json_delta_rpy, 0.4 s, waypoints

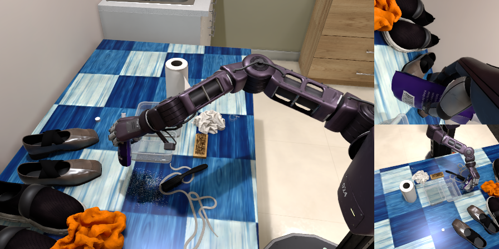R 710 -140 165, 35 -37 -86, 89 41 19, 26, tips 13 18 104, 18 57 105, 4 57 105, -11 55 102, -23 75 92. Camera 477 415 771, 7 -73 -68, -100 -9 0

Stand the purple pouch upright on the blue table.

{"arm": {"position": {"x": -5.5, "y": -1.9, "z": -9.0}, "rotation": {"roll": 15.5, "pitch": 7.7, "yaw": -14.6}, "grip": 0.14, "thumb": {"thumb_x": -0.9, "thumb_y": 16.0, "thumb_z": -4.0}, "index": {"index_x": -0.3, "index_y": -9.4, "index_z": -2.4}, "middle": {"middle_x": 0.5, "middle_y": -3.5, "middle_z": -1.2}, "ring": {"ring_x": 0.4, "ring_y": -2.4, "ring_z": -0.7}, "little": {"little_x": 0.1, "little_y": 0.4, "little_z": 0.2}}}
